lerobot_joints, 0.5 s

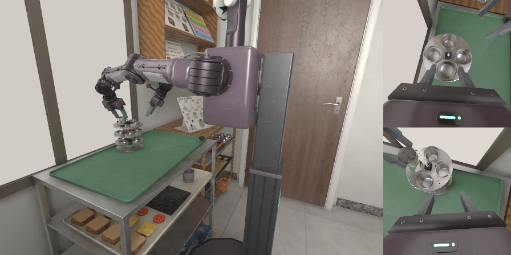R joints 101 48 -104 96 -55 -7 -65, 628 -178 215, 49 20 -85, 38 -92 0, 64. L joints 96 -5 -127 25 -42 57 -114, 708 -26 216, 7 -52 -85, -99 -12 0, 55. Torso joints 754. Base. Camera -169 769 464, 45 -85 -27, -88 -47 1
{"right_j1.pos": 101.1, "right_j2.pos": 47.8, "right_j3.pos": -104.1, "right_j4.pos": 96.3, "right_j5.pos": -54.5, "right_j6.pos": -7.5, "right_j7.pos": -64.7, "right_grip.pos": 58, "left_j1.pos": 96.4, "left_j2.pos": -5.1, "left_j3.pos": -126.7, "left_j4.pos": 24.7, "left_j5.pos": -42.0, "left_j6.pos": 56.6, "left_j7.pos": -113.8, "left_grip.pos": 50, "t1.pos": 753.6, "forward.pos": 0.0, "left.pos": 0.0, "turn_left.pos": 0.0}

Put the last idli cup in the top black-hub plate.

{"right_j1.pos": 101.0, "right_j2.pos": 47.4, "right_j3.pos": -104.0, "right_j4.pos": 96.0, "right_j5.pos": -54.6, "right_j6.pos": -7.6, "right_j7.pos": -64.6, "right_grip.pos": 58, "left_j1.pos": 97.0, "left_j2.pos": -3.6, "left_j3.pos": -124.9, "left_j4.pos": 27.3, "left_j5.pos": -43.2, "left_j6.pos": 54.7, "left_j7.pos": -114.9, "left_grip.pos": 44, "t1.pos": 753.6, "forward.pos": 0.0, "left.pos": 0.1, "turn_left.pos": 0.0}
